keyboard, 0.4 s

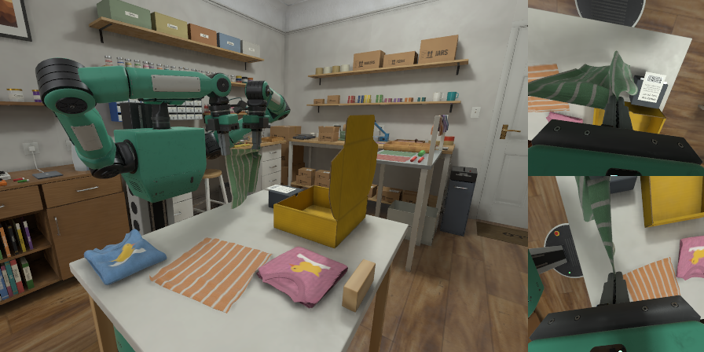R -130 126 830, 8 99 9, 79 -1 -62, 2. L -28 130 958, -2 100 -2, 64 2 77, 2. Base. Camera 401, 0 25 97, 100 0 0

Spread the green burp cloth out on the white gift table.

R> r1 s1 L> r1 x1
